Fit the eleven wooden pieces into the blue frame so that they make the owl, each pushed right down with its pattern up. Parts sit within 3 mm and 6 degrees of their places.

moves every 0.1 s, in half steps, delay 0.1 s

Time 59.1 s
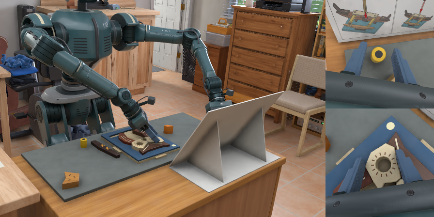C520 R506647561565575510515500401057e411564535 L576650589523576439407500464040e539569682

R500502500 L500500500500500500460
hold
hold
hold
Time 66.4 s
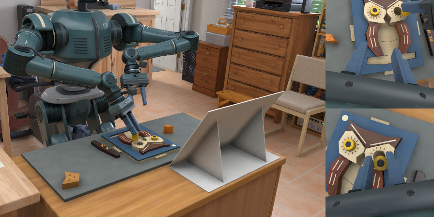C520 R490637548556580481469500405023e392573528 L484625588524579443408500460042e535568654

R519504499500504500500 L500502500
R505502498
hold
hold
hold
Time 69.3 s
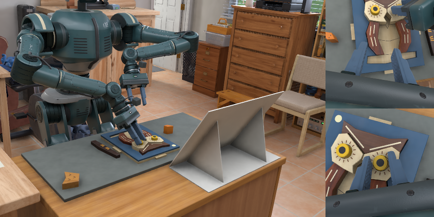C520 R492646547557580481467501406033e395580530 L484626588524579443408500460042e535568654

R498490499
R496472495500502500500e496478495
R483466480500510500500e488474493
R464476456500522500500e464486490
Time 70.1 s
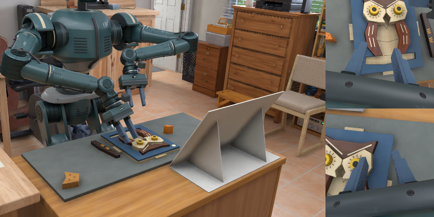C520 R481640533551579467445500416051e383576527 L482627584526579444410500457042e532570646

R442500426498534499500e456498497 L455524431500480500500
R441500428498536499500e460500499 L452528425500480500500
R442500429498536499500e466498500 L452530425500478500500
R442500429500534500500e468498501 L453530426500478500500
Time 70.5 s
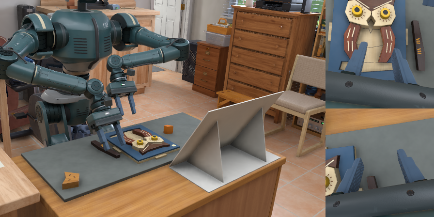C520 R468640517541579454425500434058e374575527 L472632569534579449417500444042e518577627

R441500428498534499500e470500502 L451532426500478500500
R441502428498536499500e474500502 L452534427498480499500
R441504428498536499500e478500502 L457534432497482501500
R442504429498536499500e478500502 L464536440499484502500
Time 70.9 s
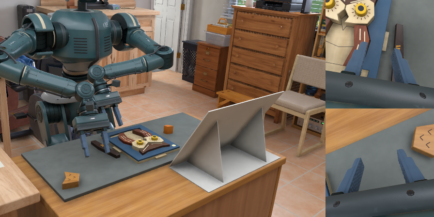C520 R455640501528578444410500456058e367575527 L462640553543579456428500431042e500583614

R444504434498532499500e483500502 L472534454500488500500
R451504443499528502500 L484528471498492499500
R462508453499524502500 L491520486
R476514469500516500500 L498510495
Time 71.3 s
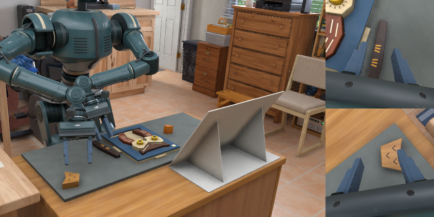C520 R444641487514578439402500478058e365575528 L457646544547579459434500425042e490587610

R488514485498508499500
R494508495 L500500500500500500500
hold
hold
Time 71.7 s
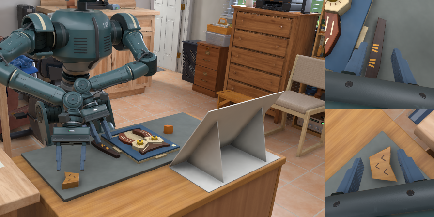C520 R441644484511577437401501483058e364576528 L456647544546579459434500425042e489587610

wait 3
R502498501
hold
R503498499
hold
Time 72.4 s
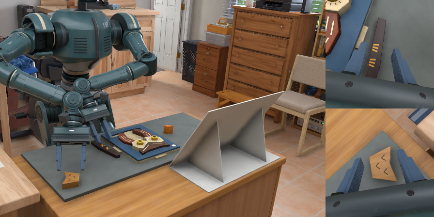C520 R442643484511577437401501483058e365576528 L456647544546579459434500425042e490587610

hold
L504512502
L505524503
L504528502
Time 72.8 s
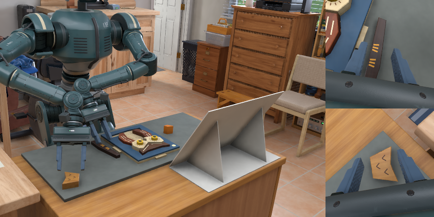C520 R442643484511577437401501483058e365576528 L457649544546579459434500425042e490588610

L502526501
L499520502
L500512500
hold
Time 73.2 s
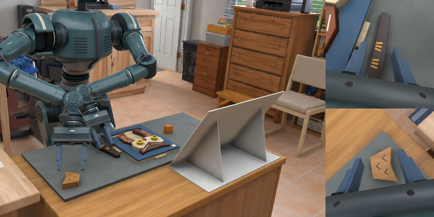C520 R442643484511577437401501483058e365576528 L457654544546579459434500425042e489590611

hold
L500500500502500501460
L500500500502500501460
L500500500500500500460
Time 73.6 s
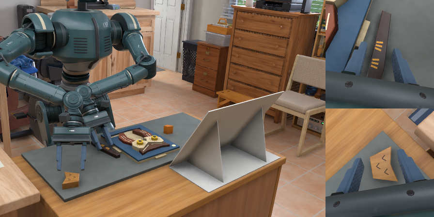C520 R442643484511577437401501483058e365576528 L457654544546579460434500425037e489590611

L500500500500500500467
hold
hold
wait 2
L502482505500506500500
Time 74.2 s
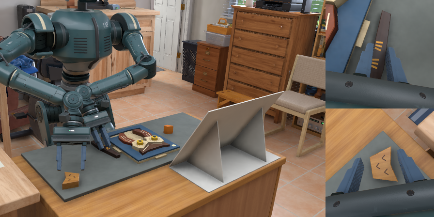C520 R442643484511577437401501483058e365576528 L457654544546579460434500425022e489590611

L504464509500512500500
L508460515500522500500
L509466521500532500500
L509474525500536500500
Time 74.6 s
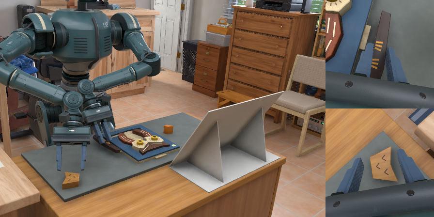C520 R442643484511577437401501483058e365576528 L458647547541579454425500434022e498585613

L511480526500538500500
L511484526500538500500
L511486526501538498500
L511490526501538498500
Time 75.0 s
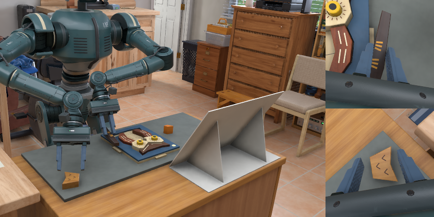C520 R442643484511577437401501483058e365576528 L460643553526579444409500458022e511580621

L511492526502538501500
L513494527502538501500
L513494527501538498500e542470540
L510496528501540498500
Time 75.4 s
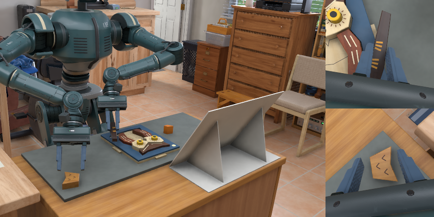C520 R442643484511577437401501483058e365576528 L463641559509579439401500486022e521575630

L510496528500540500500
L512498529500538500500
L510500528500538500500
L510502528503538499500e523464534
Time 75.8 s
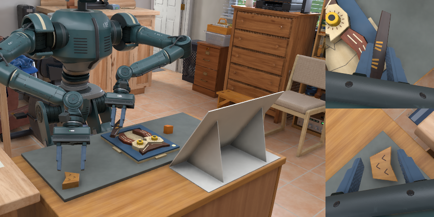C520 R442643484511577437401501483058e365576528 L465640565491579439401500515022e528570640

Re500500500 L512500529503538499500e519456533
L513502527500538500500e513456527
L512504529500540500500
L511506531501540498500
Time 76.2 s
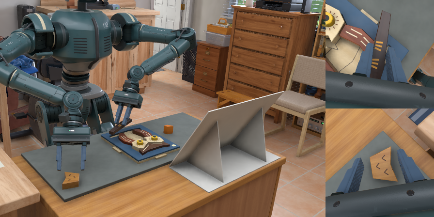C520 R442643484511577437401501483058e365576528 L467641571474579444410500543022e532560646

L509508530501538498500
L508512527502536501500
L508512523500532500500
L511510510496522498500e462444464
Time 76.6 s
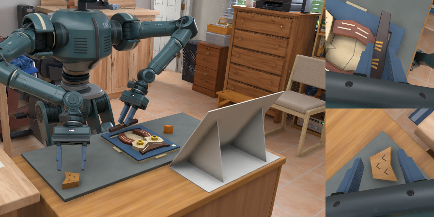C520 R442643484511577437401500483058e365576528 L469643578459579454425500566022e527545642

L505512507498514499500e472472472
L501512512503510499500e483488484
Le496498495
L499502502
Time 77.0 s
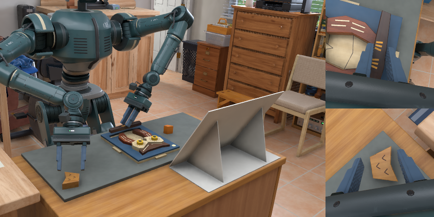C520 R442643484511577437401500483058e365576528 L471645580455579458432501573022e523541638

hold
hold
L499506502502498501500
L499512502
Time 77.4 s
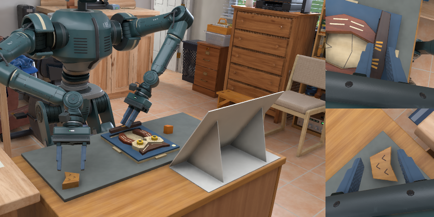C520 R442643484511577437401501483058e365576528 L470645580456579458432500573022e523542638

L500514500
L500514500
L502514501
L502516501502500501500
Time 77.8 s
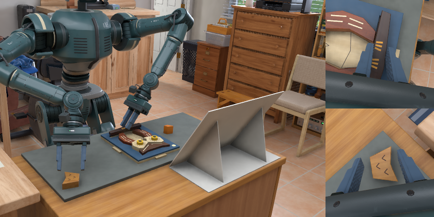C520 R442643484511577437401501483058e365576528 L470648580455579458431500573022e524545638

L501518498
L500518500
L500518500
L500518500500500500500
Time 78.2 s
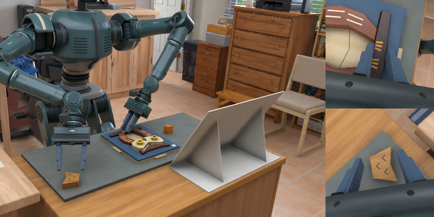C520 R442643484511577437401501483058e365576528 L471651580455579459431499573022e524548637

L500512500
L499504502
hold
hold
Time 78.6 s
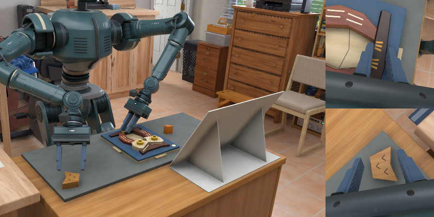C520 R442643484511577437401500483058e365576528 L471651580455579458431499573022e525548637

hold
hold
R504512502502502501500
R505524503
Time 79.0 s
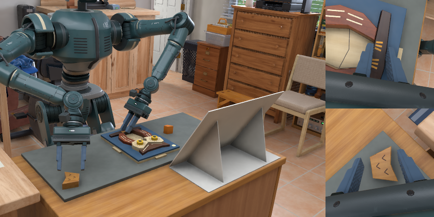C520 R442644484511577438401500484058e365577528 L471651580455579459431499573022e525548637

R504530502
R500528500
R500520500
R500512500
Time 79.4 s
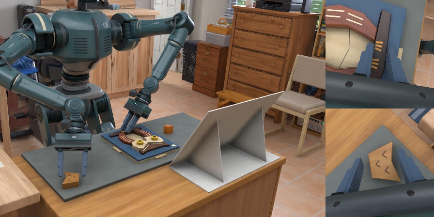C520 R442650485510578438401500484058e367579528 L471651580455579459431499573022e524548637

hold
R500502500
R500500500502500501460 L500502500500500500510
R500500500502500501460
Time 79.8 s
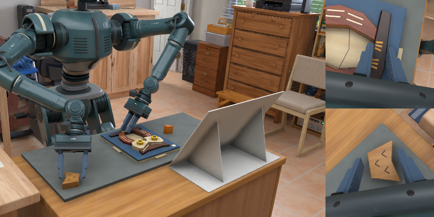C520 R442650485510578438401500484053e367580528 L471651580455579458431499573025e525548637

R501500498500500500460
R500500500500500500460
R500500500500500500490
R500500500500500500490
R500500500500500500490
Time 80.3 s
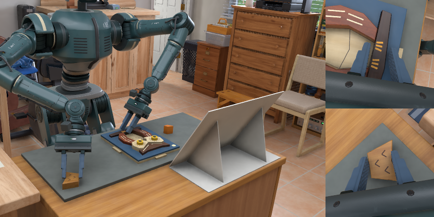C520 R443650485510578438401500484039e367580528 L471651580455579458431499573032e525548637

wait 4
R501480503 L499484502
R503462506500496500500 L499464502
R509460518500488500500 L498448499
R514470530500480500500e485480499 L498446499e488450514
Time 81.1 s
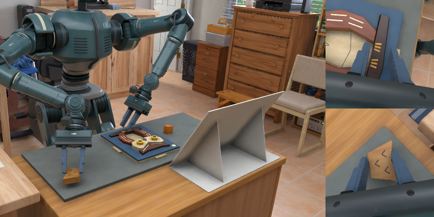C520 R443644487512578439402500480039e365577528 L470645580455579458431499573032e523541638

R517474536500474500500 L498452499500500500505
R521480545500468500500 L498462499
R523486551500466500500 L498476499
R525492552500464500500 L498492499
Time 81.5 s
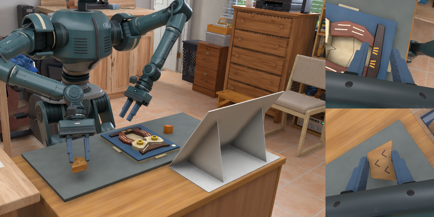C520 R448640496526578443409500459039e361574528 L470637580455579459431499573037e521534640

R526496554500462500500
R526496554500464500500
R526498554502464501500e493494501
R526498554502462501500e496490500
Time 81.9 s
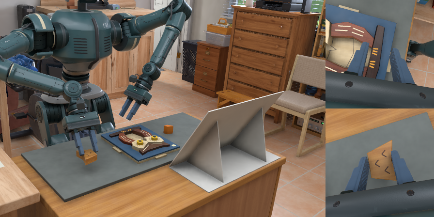C520 R453639508540578452424499435039e359574528 L470637580455579459431499573037e520533640

R526498554501462498500e493492501
R523498555501464498500e497496501
R525500556500462500500e503494499
R526500554500464500500
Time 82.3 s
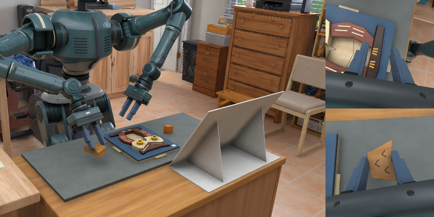C520 R458639520552578465445499416039e359572528 L470637580455579459431499573037e521534640

R524500553500464500500
R523500555500464500500
R525500556500462500500
R525500556502462501500
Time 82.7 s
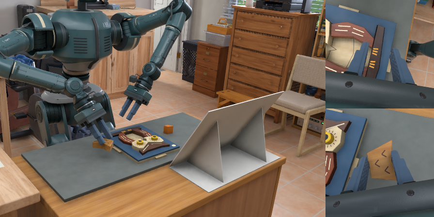C520 R464639532560578480470499405039e361572528 L470637580455579459431499573037e521533640

R523500555502462501500
R523500555500464500500e523484494
R523502555500464500500
R521502554500462500500
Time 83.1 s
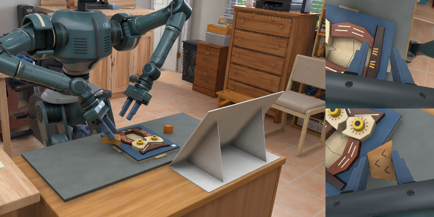C520 R469639544563578498498499400039e366569527 L470637580455579458431499573037e520534640

R522502552502462501500
R523502555502464501500
R523502555500464500500
R521502554500462500500e546482499 Le501500498
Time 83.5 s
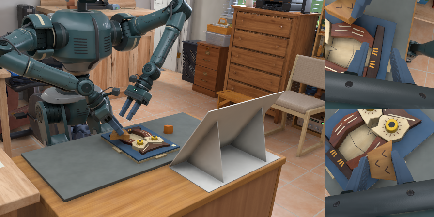C520 R474639556561578515525499403039e374566526 L470637580455579459431499573037e520533640

R521502554500462500500e547484500 Le499500497
R521504554500462500500e544496503
R519506553500464500500e543508504
R520504549500468500500
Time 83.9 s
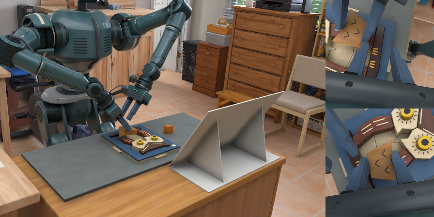C520 R478640568554578532551499414039e384565527 L470637580455579459431499573037e520533640

R517504541500472500500
R512506533501478498500
R511506531503486499500 L496496491497500501500
R509506525503494499500
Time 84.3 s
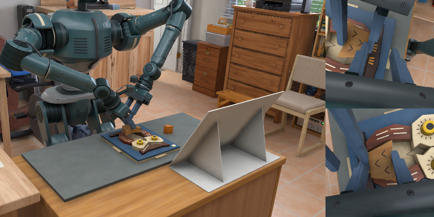C520 R480641572548578540565499424039e388569527 L471638582456580460431498572036e520533641

hold
hold
L497492485495494502500
L502488488495486502500
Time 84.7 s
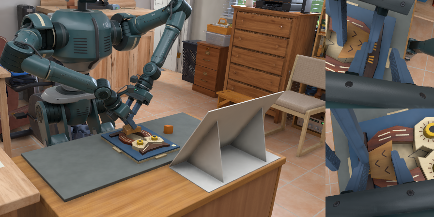C520 R480641573548578541566499425039e388569527 L471637582457580459429497570036e520532641

L509486491493476501500
L516488499496468500500
L522492509497464501500
L527492512497462501500
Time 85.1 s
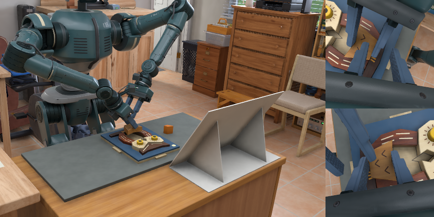C520 R481642575548578541565499424039e390569528 L474635582467579449415499553037e524534647

L531494514499462502500e539536550
L535494511499464502529e541544555
L538494513500462500500e538550556
L541494513500462500500e535554557
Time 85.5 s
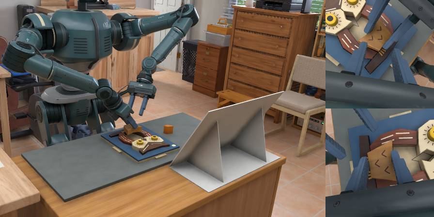C520 R481642575548578541565499424039e390569528 L482634585482579441404499527052e533543658

L545494513500462500500e531556557
L548494512498462499500e523554551
L552496514498462499500e519554550
L554496513500464500500e513552548
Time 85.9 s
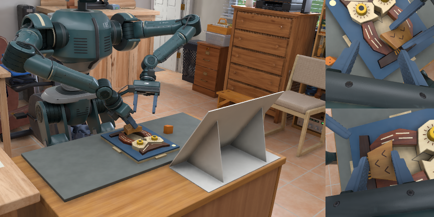C520 R481641575548578541565499424039e390569528 L492632588500579439400499499066e538555670

L558496515499462502500e507544542
L561496514498462499500
L563498513498462499500
L565498514498462499500
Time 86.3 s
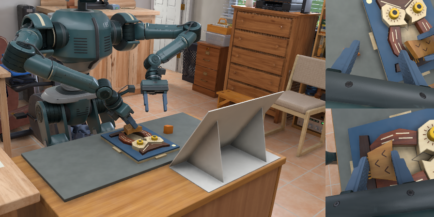C520 R481642575548578541565499424039e390569528 L505632591517579441404499471066e539561678

L567500515500464500500
L571500515500464500500e500498518
L574502514500462500500e499498511
L576502515498462499500e499500511
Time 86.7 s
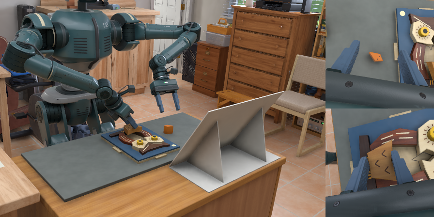C520 R481642575548578541565499424039e390569528 L520632594533579448416499445066e539561682

L578502514498462499500
L582504516500462500500
L586508516500462500500
L586510516499464497500
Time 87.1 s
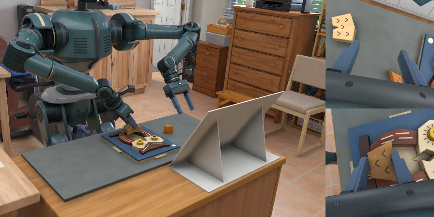C520 R481642575548578541565499424039e390569528 L538633597547579459435499424066e539563684

L591514516499464497500e500502496
L591520516500462500500
L586526513500466500500
L575532512501472498500
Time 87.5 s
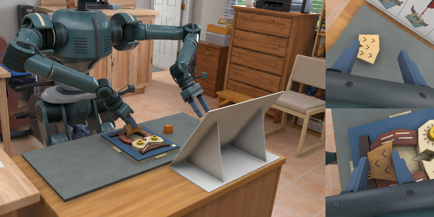C520 R481642575548578541565499424039e390569528 L558637601556578474458500409066e539564682

L552534509499482497500
L525532504498490499500
L509518500500496500500
hold
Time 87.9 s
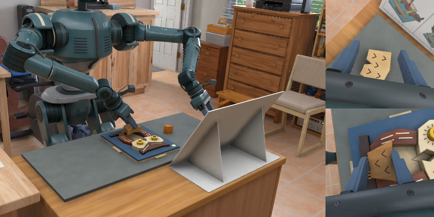C520 R481642575548578541565499424039e390569528 L565644602559578479467500406066e539567680

L500500500
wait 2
R501504498
R501508498
R501512498
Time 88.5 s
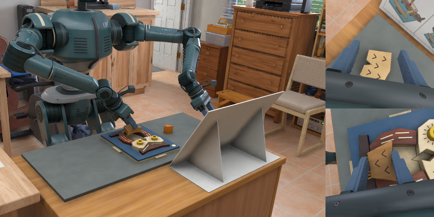C520 R481642575548578541565499424039e390570528 L565644602559578479467500406066e539567680

R500514500499500502500
R500516500
R500516500
R500516500
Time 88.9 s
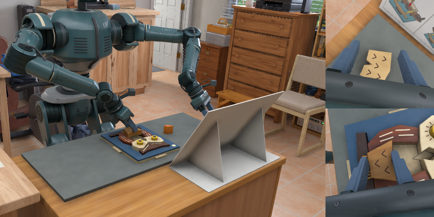C520 R481646575547578540565500424039e391571528 L565644602559578479467500406066e539567680

R500516500
R500516500
R500512500
R498508499
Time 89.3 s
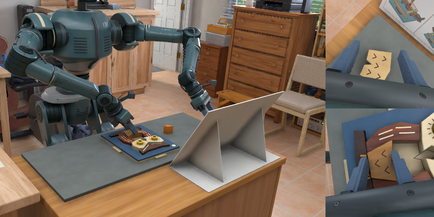C520 R481648575548578540565499424039e391573528 L565643602559578479467500406066e539567680

R498502499
hold
hold
hold
L497510496
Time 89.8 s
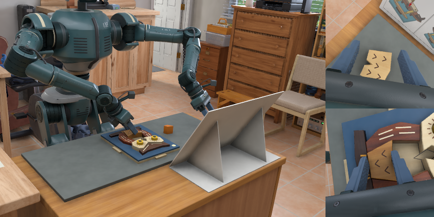C520 R481648575548578540565499424039e391573528 L565644602559578479467500406066e539567680

L495522493
R500500500 L495528493e499510484
L497528496e499506484
L500522500
